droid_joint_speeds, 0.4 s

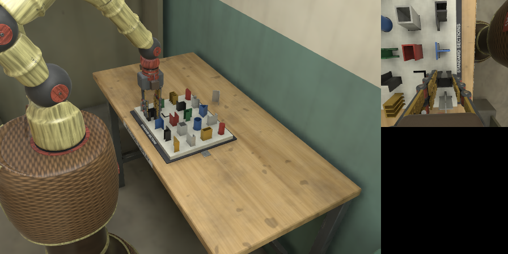R joints -26 -27 83 86 0 39 109, 387 176 63, 0 0 -100, -99 -12 0, 35. Torso joints 268. Base. Camera 70 -939 876, 32 72 -61, 93 -37 4

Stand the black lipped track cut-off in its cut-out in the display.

[0.00, 0.00, 0.00, 0.00, 0.00, 0.00, 0.00, 0.66, 0.000, 0.000, 0.000, 0.000]
